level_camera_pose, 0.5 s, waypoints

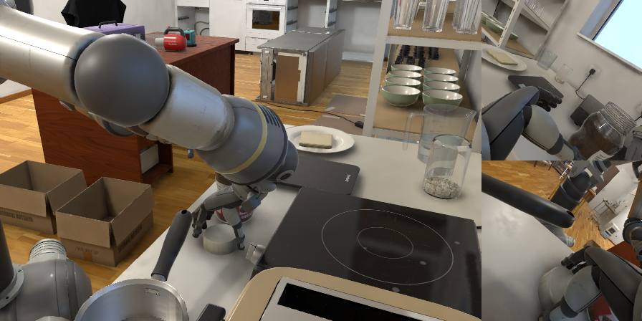R -32 456 653, 0 100 0, -90 0 43, 80, tips 13 -5 104, 17 86 105, 4 88 105, -11 84 102, -24 83 89. L -58 371 865, 48 24 -84, -87 0 -49, 81, tips 13 11 103, 18 -88 105, 3 -90 105, -11 -90 102, -24 -88 86. Camera 477, 1 42 91, 100 -2 0
R492614413500600500410500543080t500500500i500500500m500500500r500500500l500500500 L486593466548524416413500451081t500500500i500500500m500500500r500500500l500500500

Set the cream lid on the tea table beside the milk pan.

R491590411500600500409500542080t500498500i500501500m500501500r500502500l500503499 L485593466547524415413500451081i500498499
